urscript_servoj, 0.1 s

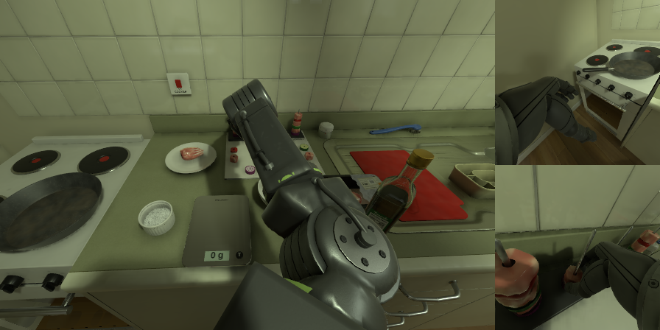R joints 106 37 140 48 11 21 -113, 495 -756 48, 39 -9 -91, -24 -97 0, 16, tips 13 18 104, 13 57 105, 5 38 53, -9 35 48, -18 34 43. L joints 113 89 -96 125 87 -60 59, 459 294 211, 9 -46 -88, -98 -18 0, 72, tips 13 3 104, 18 -82 105, 4 -82 105, -11 -82 102, -23 -83 89. Torso joints 748. Base. Head -58 40. Camera 98 -73 498, 41 -65 -64, -85 -53 0
servoj([1.8551, 0.6474, 2.4375, 0.8321, 0.1879, 0.3688, -1.9682]) # right
rq_move(203) # right
set_thumb([0.013, 0.018, 0.104]) # right
set_index([0.013, 0.057, 0.105]) # right
set_middle([0.005, 0.038, 0.053]) # right
set_ring([-0.009, 0.035, 0.048]) # right
set_little([-0.018, 0.034, 0.043]) # right
servoj([1.9750, 1.5582, -1.6804, 2.1859, 1.5233, -1.0432, 1.0317]) # left
rq_move(26) # left
set_thumb([0.013, 0.003, 0.104]) # left
set_index([0.018, -0.082, 0.105]) # left
set_middle([0.004, -0.082, 0.105]) # left
set_ring([-0.011, -0.082, 0.102]) # left
set_little([-0.023, -0.083, 0.089]) # left
set_torso([0.748])
set_base([0.000, 0.000, 0.0000])
set_head([-1.0107, 0.6964])

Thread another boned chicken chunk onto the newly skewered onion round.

servoj([1.8602, 0.6464, 2.4363, 0.8409, 0.1872, 0.3640, -1.9702]) # right
rq_move(199) # right
set_thumb([0.013, 0.017, 0.104]) # right
set_index([0.013, 0.058, 0.105]) # right
set_ring([-0.009, 0.036, 0.047]) # right
set_middle([0.004, -0.083, 0.105]) # left
set_base([0.000, 0.000, 0.0002])
set_head([-1.0092, 0.6971])
